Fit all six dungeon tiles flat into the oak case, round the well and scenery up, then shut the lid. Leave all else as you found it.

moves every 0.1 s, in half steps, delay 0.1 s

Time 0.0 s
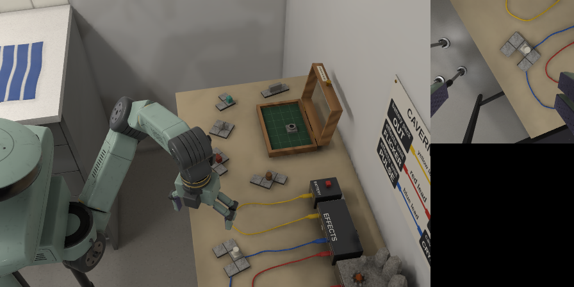C549 R483746411504600502594497465120e436729475

hold
R500496500
R500488500e500488500
R500476500e500474500
R500464500e500462500
R500454500e499456498
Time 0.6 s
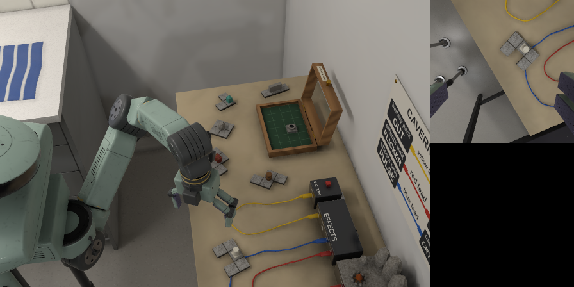C549 R483741411504600502594497465120e436724475

R500446500e500452496
R500448500e501454497
R500456500e500456500
R500460500e500458500
R500458500e500458500
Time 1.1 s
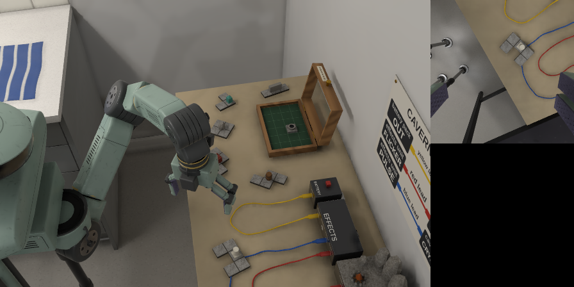C549 R483728411504600502594497465120e436712474

R500456500e500456500
R500458500e500456500
R500460500e500458500
R500460500e500460500
R500460500e500460500
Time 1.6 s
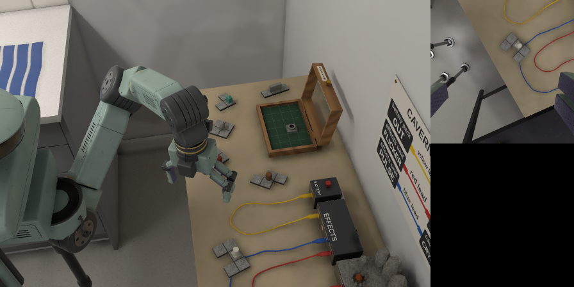C549 R483718411504600502594497465120e436703474

R500458500e500458500
R500460500e500458500
R500460500e500458500
R500462500e501460502
R500468500e501464504
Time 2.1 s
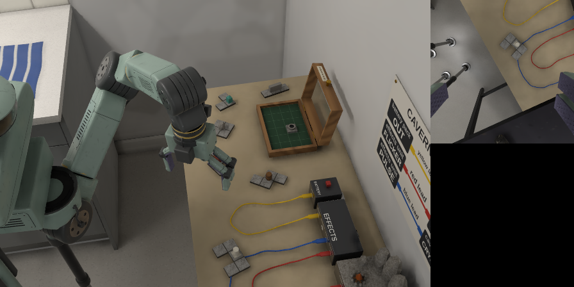C549 R483706411504600502594497465120e436690474

R500480500e501474504
hold
hold
hold
hold
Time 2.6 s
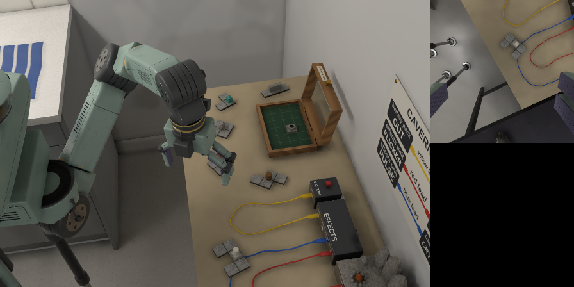C549 R483704411504600502594497465120e436687475

hold
R505508507502502499460
R510518515506504498460
R522536530511508496460
R531552542517514494460
R537568554522518490460
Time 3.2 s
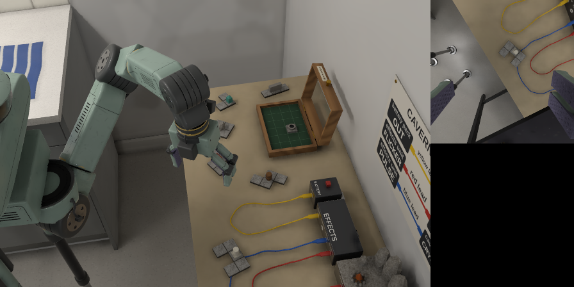C549 R486709415506600507592497461105e436689476

R542576561524518489460
R543580563525518487460
R544578562524520485460
R543578563524520485467e488548536
R543580563522520485500
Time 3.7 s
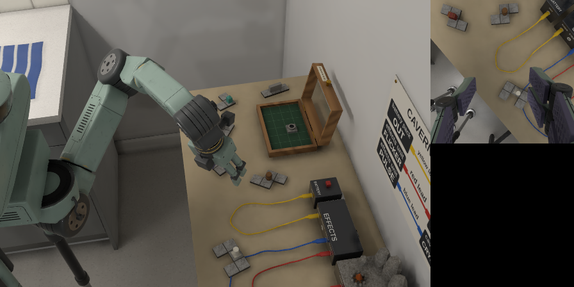C549 R498732433521594528583498444055e434701486

R543580563522520483500
R543580565521520482500
R543578563521518482500
R542578561521518482500
R541580564520520480500
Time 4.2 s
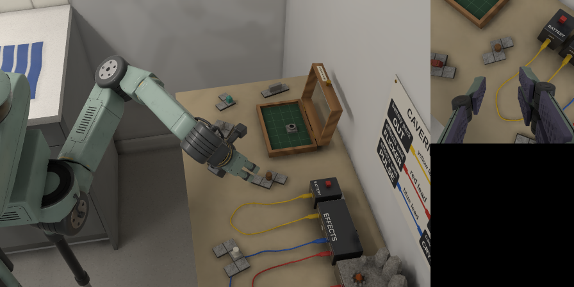C549 R509753450540582540571500430040e427713495

R540578562518520479500
R537574561516518479500
R534566551513516482500
R529556543512514485500
R521542535508512488500
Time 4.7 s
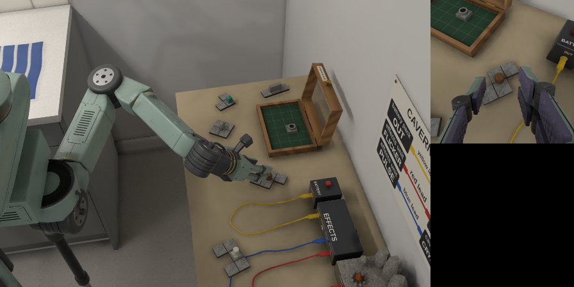C549 R518771464557570543561500421040e419723500

R515528522505508492500
R509516514504504494500
R505508507
hold
hold
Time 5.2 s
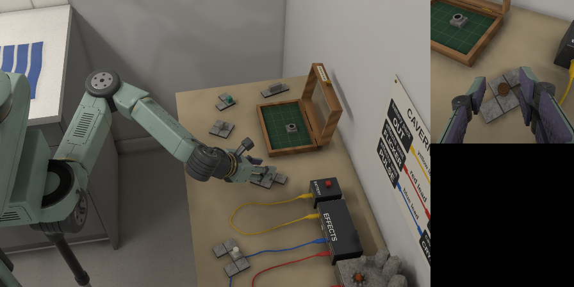C549 R521776468563565543556501417040e415729502

hold
R508504504499502498495
R516510509499502498489
R519518510500502500500
R515526507
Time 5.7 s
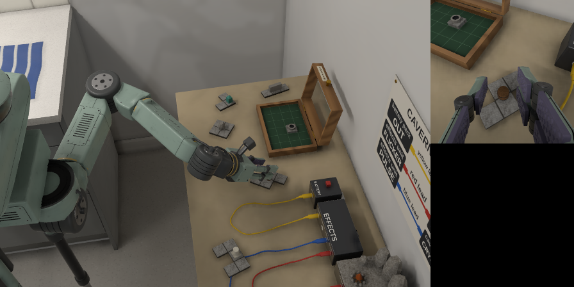C549 R523778470564564543556500417033e415730502

R510530503
R504530500
R502526499
R500518500
R500508500
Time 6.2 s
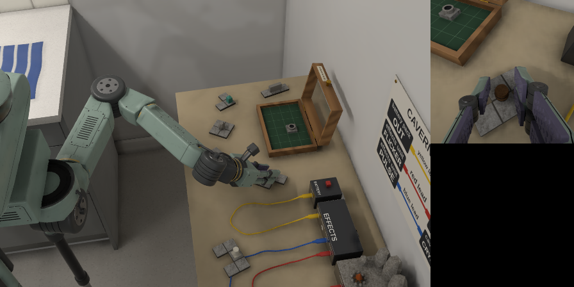C549 R524785470564564542555500417029e417734502

hold
hold
R501500502500502500481
hold
R498500501
hold
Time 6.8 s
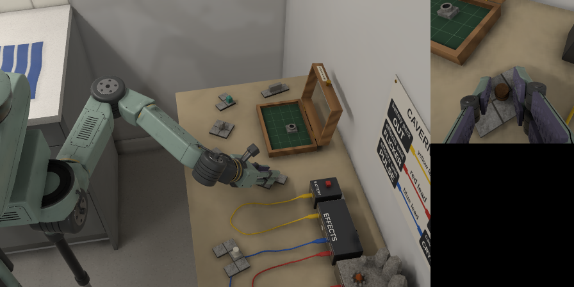C549 R525785471564564542555500416020e416735502

hold
hold
R500494500500500500492
R500484500
R501462504
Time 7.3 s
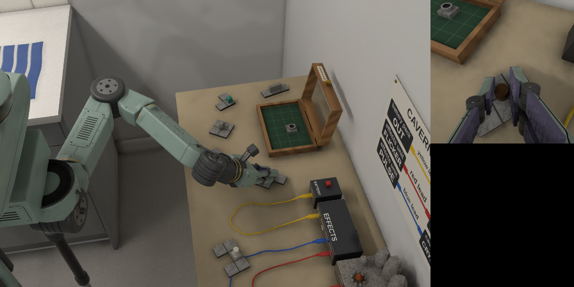C549 R524785470564564542555500416017e416734502

R505438509500504500500e487460499
R512430527500514500500
R521436552498524501500
R528454571498534501500
R533472577500538500500
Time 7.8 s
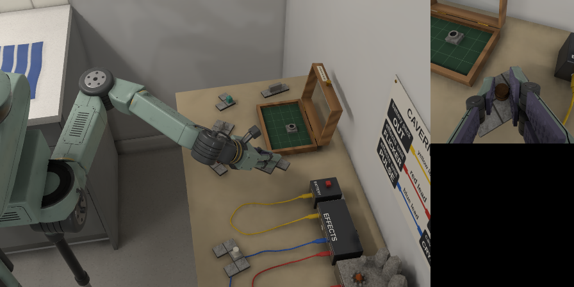C549 R528770478568565533544500410017e406726503

R533488577499540498500
R534496579499540498500
R533500584499540498500
R532500582501538497500
R533500584501538497500
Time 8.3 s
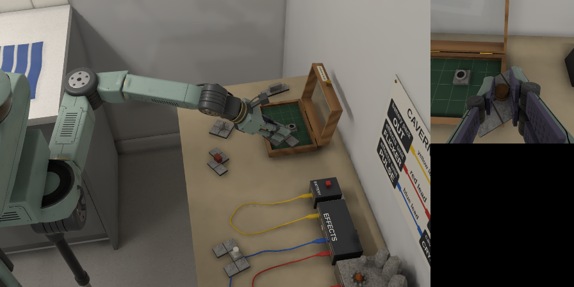C549 R536767499576565507510500400017e400731504

R534500579502538499500
R533502577502538499500
R532506574502536499500
R529508566502532499500
R526512559502528499500
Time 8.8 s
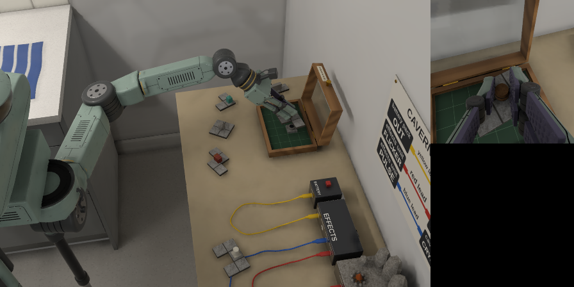C549 R544767520574565481476500403017e417743502

R519522540502520499500
R511530524502510499500
R504532511502504499500
R500524506
R501512502
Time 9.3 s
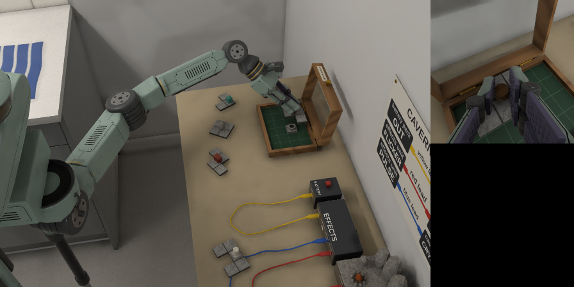C549 R548773527571564472463500407017e426746500

R500504500
hold
hold
hold
R501504497
R502508495497502499500
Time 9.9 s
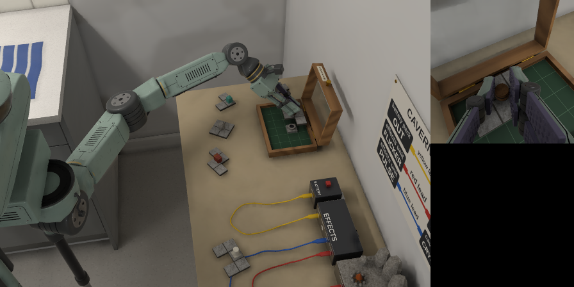C549 R548775527571564472463500407017e426747500

R504514494
R503518497
R502518499
R500514500
R500512500
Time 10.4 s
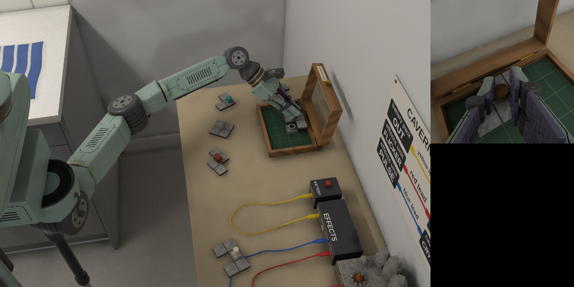C549 R548779526571564471462499407017e427750499

R500510500
R500506500
R500504500
hold
hold
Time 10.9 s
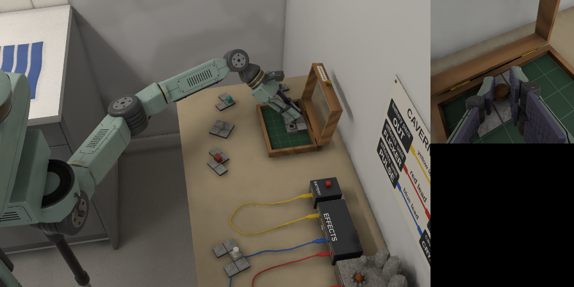C549 R548781526571564471462500407017e427750499

hold
R500500500500500500510
R500500500500500500509
hold
hold
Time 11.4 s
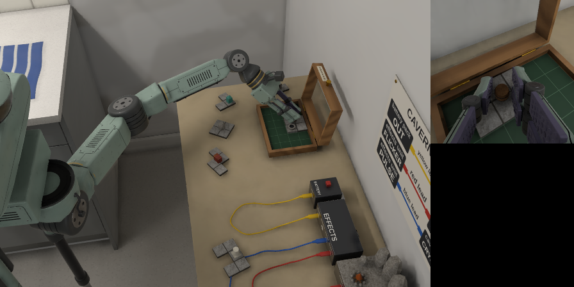C549 R548781526571564471462500407026e427750499

R500494500
R500482500
R492466503500496500500
R482456509501490502500
R465458520501482504514
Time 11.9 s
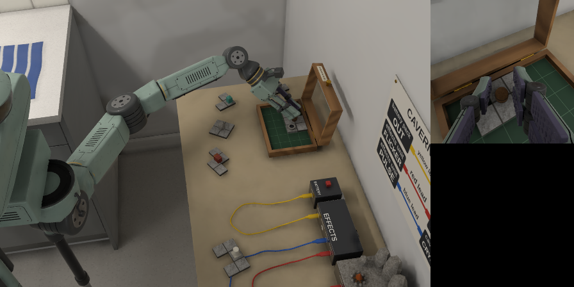C549 R547776527572564472464499407026e426749499

R445470529502472506500
R430484537501464508500
R426492536501462508500
R427498538501462508500
R425500539501462508500
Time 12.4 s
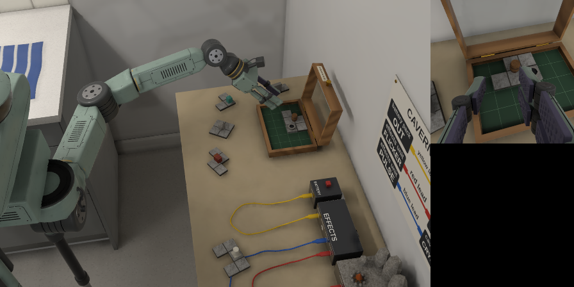C549 R529771536572569497496500400040e401740504

R427500538499464509500
R425500539499462509500
R425500539498462507500
R423502539498460507500
R428504537497462510500
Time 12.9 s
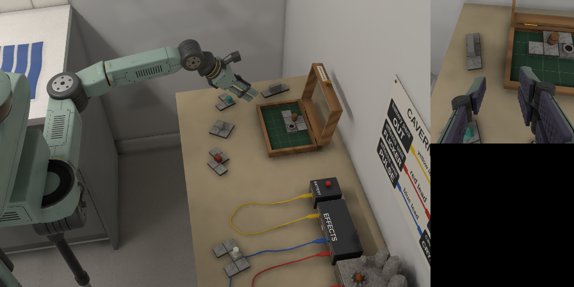C549 R509771545564574521531500405040e384729503

R435506537496464508500
R443514532496470508500
R453522524498476505500
R470526516500484504500
R486524507
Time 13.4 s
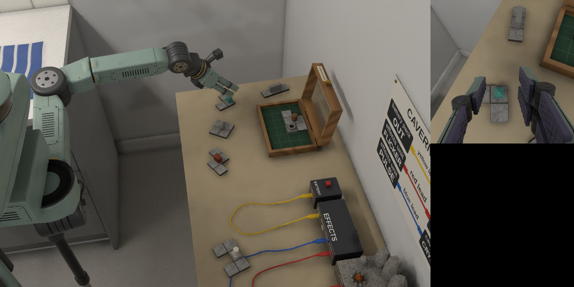C549 R496775552553577534554500416040e378724501

R497516503
R500508500
hold
hold
hold
R507512502498500501486
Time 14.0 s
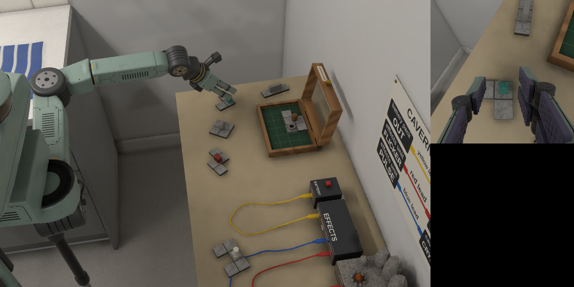C549 R495777553553578534554501416040e378725501

R512526504
R512536504500502500500
R508532504
R505524502
R504516500
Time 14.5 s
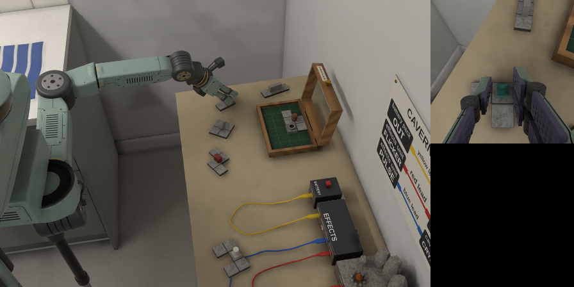C549 R497784554553578534553500415026e380729502

R502510499
hold
R498500501
R499500503500500500482
hold
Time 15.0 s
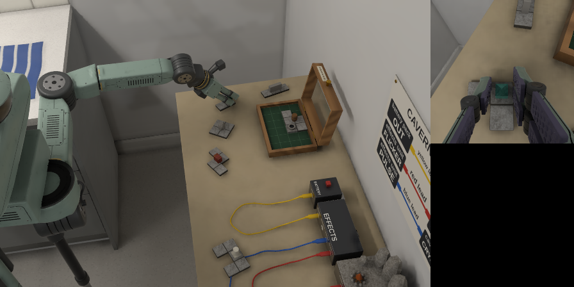C549 R498786554553578534553500415026e380729502

hold
hold
hold
hold
R499498498
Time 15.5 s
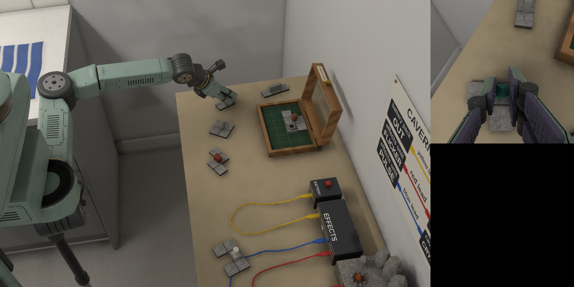C549 R498786554553578534553500415014e380729502

R499488498
R502474499
R506450493500502500500
R516434479500504500500
R535436455500510500500
